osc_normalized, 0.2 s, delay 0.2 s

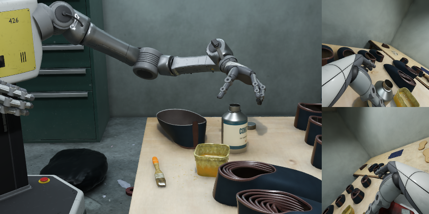R 625 -196 298, 37 86 -35, 92 -39 3, 104, tips 9 -10 133, 25 112 135, 7 113 135, -11 113 131. L 732 478 162, 40 -75 -53, -88 -47 0, 104, tips 9 10 133, 25 -112 135, 6 -113 135, -11 -113 131. Camera 1698 -729 644, -70 63 -32, 68 74 -3

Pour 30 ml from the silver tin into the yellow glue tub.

[0.000, 0.001, 0.000, 0.000, 0.000, 0.000, -1.00, 0.000, 0.000, 0.000, 0.000, 0.000, 0.000, 0.000, 0.000, 0.000, 0.000, 0.000, 0.000, 0.022, -0.061, -0.110, 0.000, 0.000, 0.000, -1.00, 0.000, 0.000, 0.000, 0.000, 0.000, 0.000, 0.000, 0.000, 0.000, 0.000, 0.000, 0.000]
